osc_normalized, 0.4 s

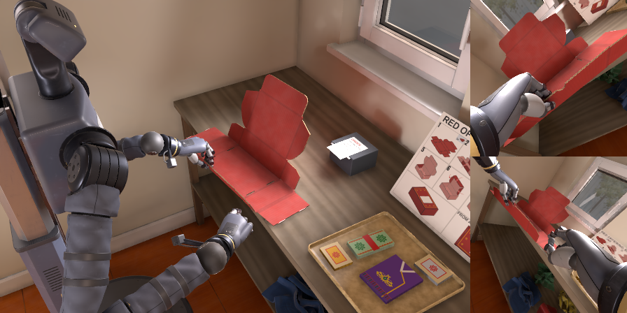R 368 -246 848, 33 34 -88, 68 56 47, 0, tips 33 78 95, 29 110 122, 5 40 64, -10 37 59, -22 37 55. L 439 106 811, 37 -1 -93, -93 3 -37, 0, tips 16 -41 124, 21 -54 126, 4 -52 124, -12 -49 121, -27 -49 109. Base. Camera 24 -1022 1808, 32 71 -63, 89 -45 -5

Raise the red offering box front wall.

[0.000, 0.000, 0.000, 0.000, 0.000, 0.000, 1.00, 0.000, 0.000, 0.000, 0.000, 0.000, 0.000, 0.000, 0.000, 0.000, 0.000, 0.000, 0.000, 0.000, 0.000, 0.000, 0.022, -0.274, 0.000, -0.001, -0.013, -0.033, 1.00, 0.000, 0.000, 0.000, 0.000, 0.000, 0.000, 0.000, 0.000, 0.000, 0.000, 0.000, 0.000, 0.000, 0.000, 0.000, 0.000, 0.000, 0.000]
